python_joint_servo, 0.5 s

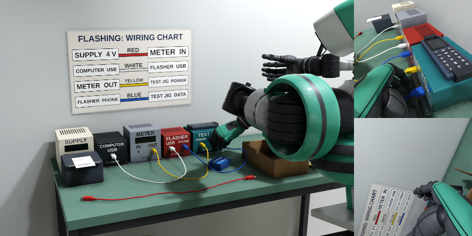R joints 116 47 -86 138 -154 74 18, 501 5 377, 61 79 11, 75 -53 -39, 96, tips 15 -12 123, 21 106 124, 4 106 125, -13 107 122, -28 104 102. L joints 101 -4 -114 46 -118 91 -25, 693 76 31, 46 4 -89, 3 -100 -3, 4, tips 18 -33 107, 18 -59 108, 6 -46 62, -10 -43 56, -22 -41 51. Torso joints 175. Base. Camera -652 767 527, 90 -35 -25, -36 -93 0
right.servo_j([2.031, 0.826, -1.502, 2.416, -2.679, 1.295, 0.306])
right.gripper.move(0.096)
right.move_thumb(0.015, -0.012, 0.123)
right.move_index(0.021, 0.106, 0.124)
right.move_middle(0.004, 0.106, 0.125)
right.move_ring(-0.013, 0.107, 0.122)
right.move_little(-0.028, 0.104, 0.102)
left.servo_j([1.756, -0.064, -1.982, 0.800, -2.057, 1.581, -0.436])
left.gripper.move(0.004)
left.move_thumb(0.018, -0.033, 0.107)
left.move_index(0.018, -0.059, 0.108)
left.move_middle(0.006, -0.046, 0.062)
left.move_ring(-0.010, -0.043, 0.056)
left.move_little(-0.022, -0.041, 0.051)
torso.move(0.175)
base.move(0.000, 0.000, 0.000)

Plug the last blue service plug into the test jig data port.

right.servo_j([2.029, 0.827, -1.504, 2.413, -2.682, 1.290, 0.306])
left.servo_j([1.706, -0.144, -1.942, 0.617, -2.098, 1.583, -0.491])
left.gripper.move(0.000)
left.move_thumb(0.022, -0.058, 0.091)
left.move_index(0.024, -0.035, 0.090)
left.move_ring(-0.010, -0.044, 0.055)
